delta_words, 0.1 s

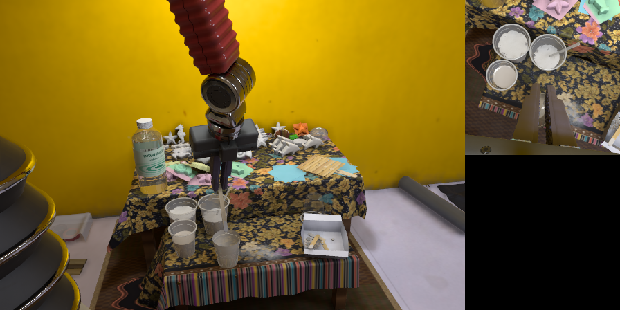R -48 433 775, -12 92 38, 96 1 29, 8. Camera 803, -2 43 90, 100 4 0

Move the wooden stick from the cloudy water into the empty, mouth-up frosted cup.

R right 0 tipaway 0 close 8
